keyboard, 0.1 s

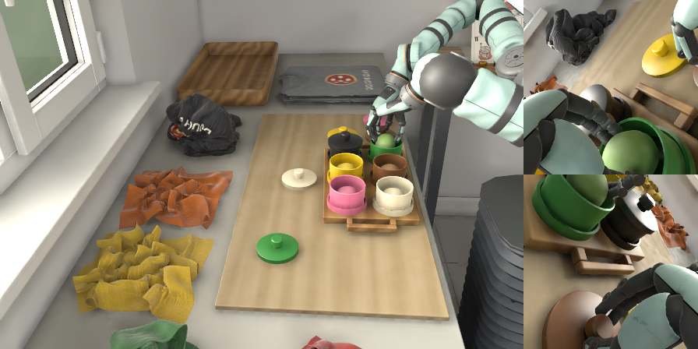R 300 648 1247, 0 100 0, -86 0 -52, 21, tips 13 22 104, 20 55 106, 6 56 106. L 277 598 1104, 0 100 0, 95 0 -32, 37, tips 12 -13 105, 19 -63 106, 5 -63 106. Base. Camera 690, -3 53 85, 100 5 0

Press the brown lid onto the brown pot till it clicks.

R> f1 x5 thumb 0 -8 0 middle 0 -1 -1 L> x1 thumb 0 3 0 index 0 -2 0 middle 0 -2 0
